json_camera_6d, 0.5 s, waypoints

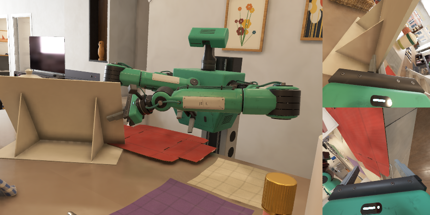R 104 70 1178, -21 81 -55, 46 57 68, 108. L -179 33 957, -90 30 32, 4 -68 74, 3. Base. Camera 1286, 6 -98 -20
{"right": {"position": [0.104, 0.070, 1.178], "rotation": [-0.863, 0.111, 0.493, 0.461, 0.574, 0.676], "gripper": 0.108}, "left": {"position": [-0.179, 0.033, 0.957], "rotation": [-0.441, -0.673, -0.594, 0.037, -0.675, 0.737], "gripper": 0.003}, "base": [0.000, 0.000, 0.000]}

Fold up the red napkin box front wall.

{"right": {"position": [0.103, 0.070, 1.177], "rotation": [-0.864, 0.111, 0.491, 0.459, 0.573, 0.679], "gripper": 0.108}, "left": {"position": [-0.180, 0.041, 0.960], "rotation": [-0.443, -0.660, -0.607, 0.032, -0.688, 0.725], "gripper": 0.000}, "base": [0.000, 0.000, 0.000]}
